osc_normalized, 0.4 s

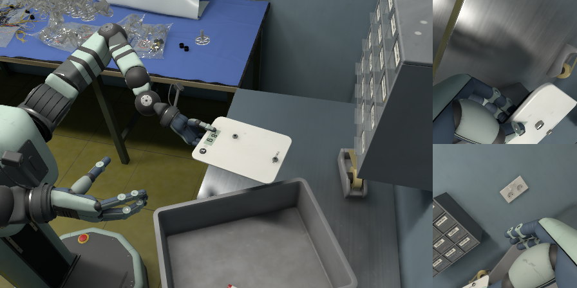R 472 -60 383, 47 88 -7, 87 -47 -13, 81, tips 13 -10 103, 18 89 104, 3 90 105, -11 90 102. L 534 269 180, 96 -18 22, -22 4 97, 9, tips 12 -25 104, 18 -47 106, 1 -47 106, -10 -46 102. Camera 747 -372 863, -21 65 -73, 96 26 -5

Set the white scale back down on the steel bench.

[-0.001, 0.005, 0.001, 0.000, 0.000, 0.000, -1.00, 0.000, 0.000, 0.000, 0.000, 0.000, 0.000, 0.000, 0.000, 0.000, 0.000, 0.000, 0.000, -0.145, 0.459, -0.274, 0.007, 0.005, 0.130, 1.00, 0.000, 0.000, 0.000, 0.000, 0.000, 0.000, 0.000, 0.000, 0.000, 0.000, 0.000, 0.000]
